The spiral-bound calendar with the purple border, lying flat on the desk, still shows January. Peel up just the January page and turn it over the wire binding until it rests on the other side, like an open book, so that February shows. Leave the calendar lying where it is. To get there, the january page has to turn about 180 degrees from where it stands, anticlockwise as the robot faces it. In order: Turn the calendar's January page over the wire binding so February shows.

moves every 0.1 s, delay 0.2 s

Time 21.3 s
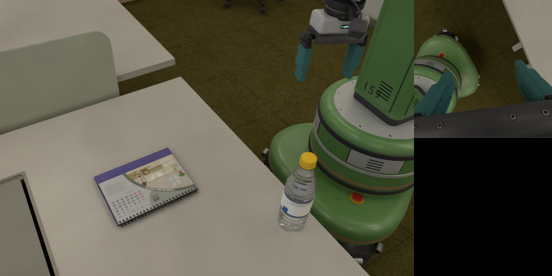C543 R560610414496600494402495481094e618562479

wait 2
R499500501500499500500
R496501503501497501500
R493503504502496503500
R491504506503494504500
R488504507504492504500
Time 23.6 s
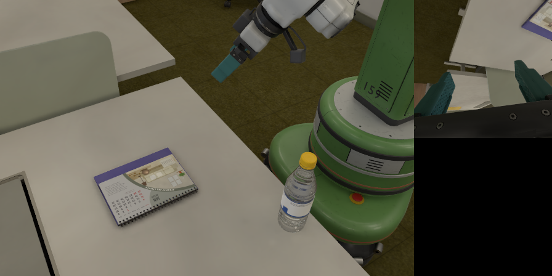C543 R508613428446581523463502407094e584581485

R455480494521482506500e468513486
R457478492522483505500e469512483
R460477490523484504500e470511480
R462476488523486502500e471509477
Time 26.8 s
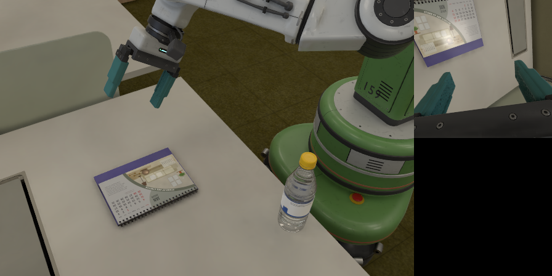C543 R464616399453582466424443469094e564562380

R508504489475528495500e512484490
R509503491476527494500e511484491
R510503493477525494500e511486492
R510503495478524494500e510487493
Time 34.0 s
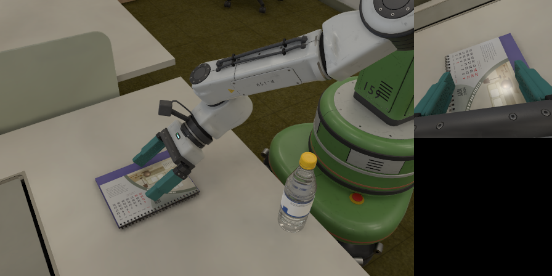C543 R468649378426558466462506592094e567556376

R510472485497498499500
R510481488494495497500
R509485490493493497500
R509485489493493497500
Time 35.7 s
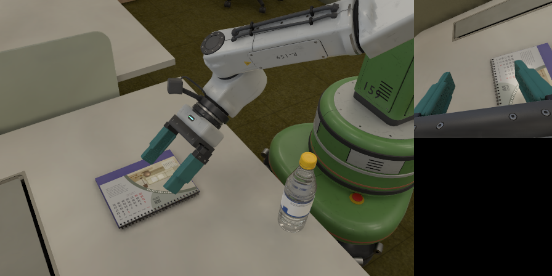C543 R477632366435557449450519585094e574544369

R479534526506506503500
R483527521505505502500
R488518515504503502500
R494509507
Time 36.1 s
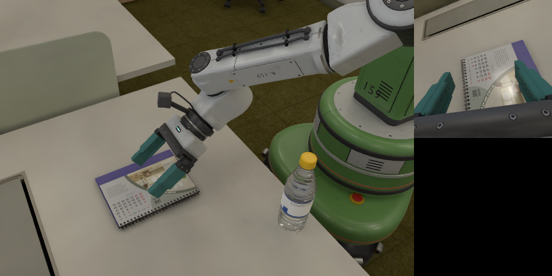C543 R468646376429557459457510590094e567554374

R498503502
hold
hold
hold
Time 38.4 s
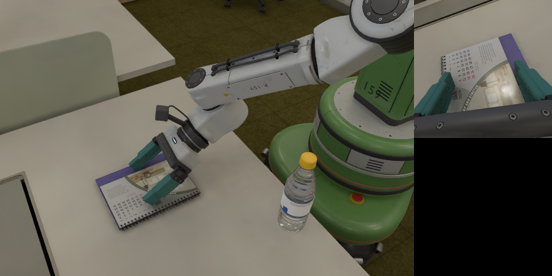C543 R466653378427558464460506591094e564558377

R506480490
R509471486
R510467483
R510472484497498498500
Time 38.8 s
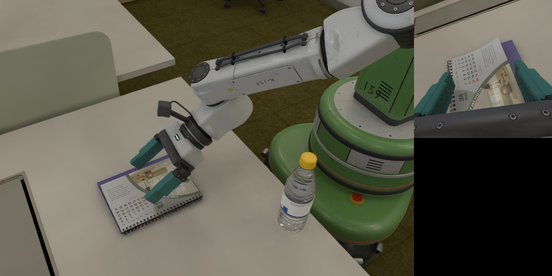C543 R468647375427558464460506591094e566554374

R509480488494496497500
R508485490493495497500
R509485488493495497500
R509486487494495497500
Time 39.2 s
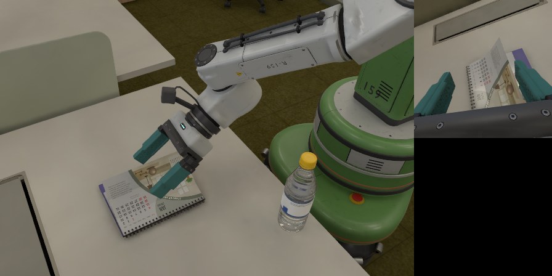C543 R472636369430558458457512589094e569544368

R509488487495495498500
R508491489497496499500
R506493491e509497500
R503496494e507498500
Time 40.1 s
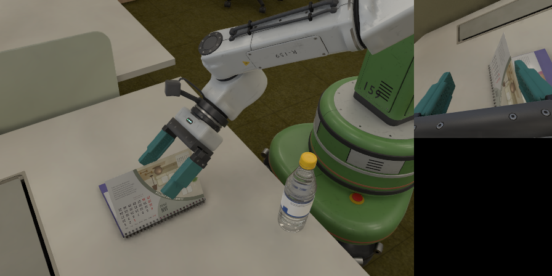C543 R477629362436556448450521584094e573539367

R504502486514499502500
R504501485515499502500
R502500489513500501500
R501500492511500501500
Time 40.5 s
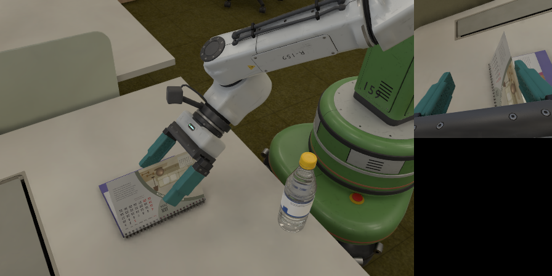C543 R479630358435561455449509586094e574536365

R501500492510500501500
R502501492510500501500
R502502491511501501500
R502502491511501501500
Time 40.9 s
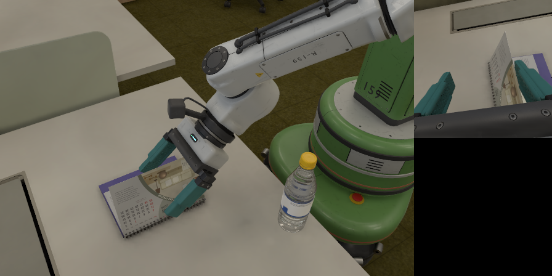C543 R479630354434566465449495586094e574529363

R502502491511501501500
R504504487514501501500
R505506483517502502500
R504507482518503502500
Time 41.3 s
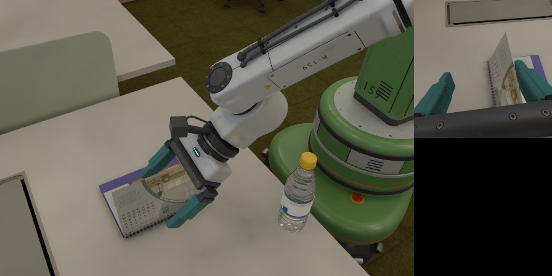C543 R480631350432570477450480584094e572524361

R503508485517503501500
R497507495513503498500
R493507503509503496500
R494509503
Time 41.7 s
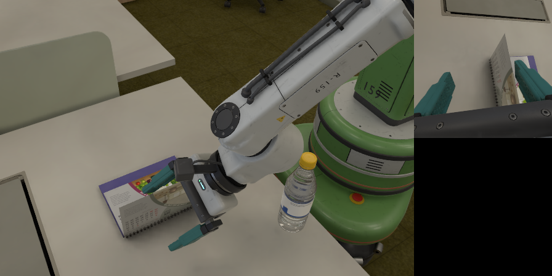C543 R482635344431572497454459579094e566521359

R499513500501501499500
R501515501
R499515502
R498515503
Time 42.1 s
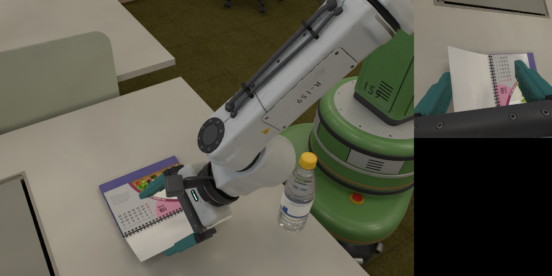C543 R480639344433574503454456577094e558522359

R498514503
R500511500
R504507494
R508503486
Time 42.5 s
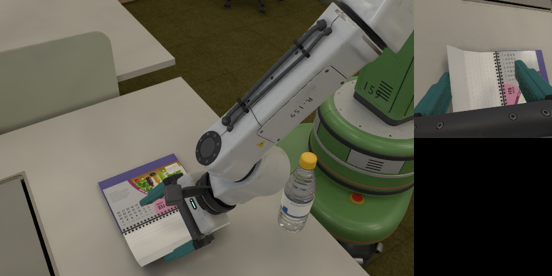C543 R479645345433574503454456577094e556528360

R511500481
R509493483498500499500
R505486489495499499500
R500477493491498501500
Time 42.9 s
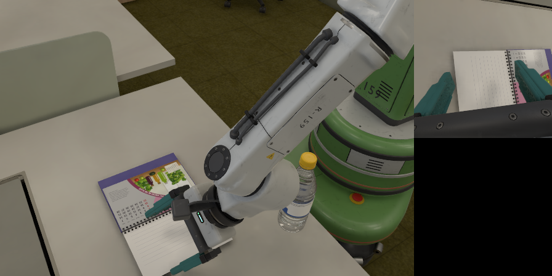C543 R483646339433574502454456577094e557530361

R497472494489497503500
R495473494487496504500
R495479496487496504500
R497488498492498503500
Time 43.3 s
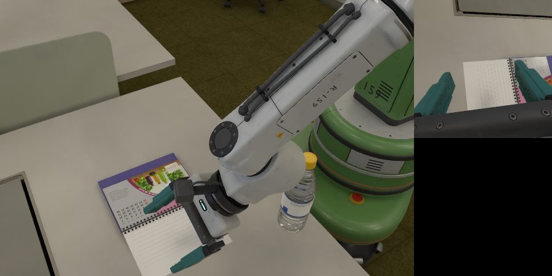C543 R482637336432572491452466581094e562523359

hold
hold
hold
hold
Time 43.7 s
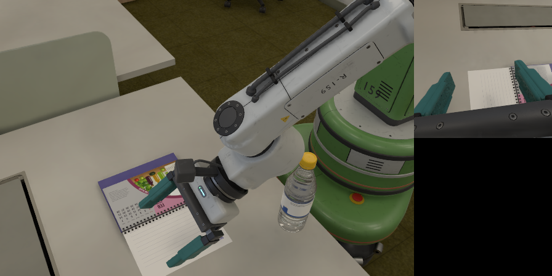C543 R481633335430569482451472583094e569523360

hold
hold
hold
hold
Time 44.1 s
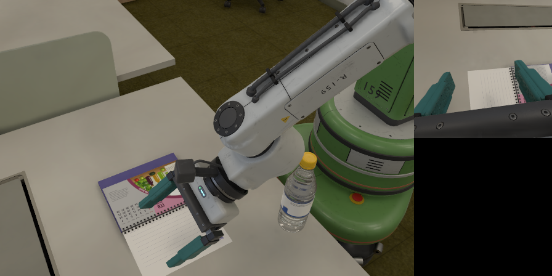C543 R481633335430569482451472583094e569523360

hold
hold
hold
hold
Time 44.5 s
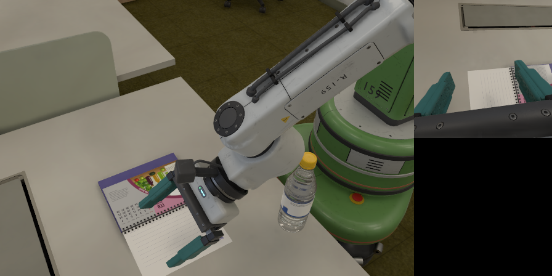C543 R481633335430569482451472583094e569523360

done
